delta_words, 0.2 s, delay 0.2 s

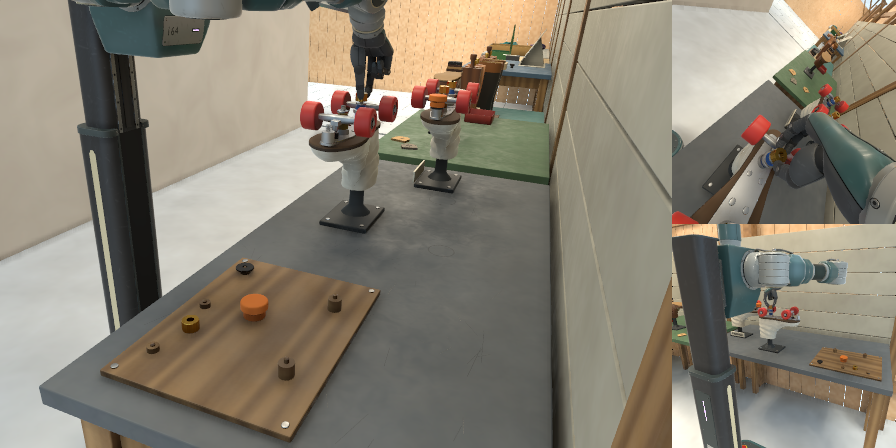R 62 162 1077, 0 100 0, 26 0 97, 16, tips 14 32 123, 23 63 125, 6 62 124, -10 41 64, -21 39 57. Base. Camera 1199, 2 40 92, 100 -5 0

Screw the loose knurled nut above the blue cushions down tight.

R left 1 up 2 away 1 cw 38 close 16t507538481i497478492m499481491r500500495l501501497 B500500500
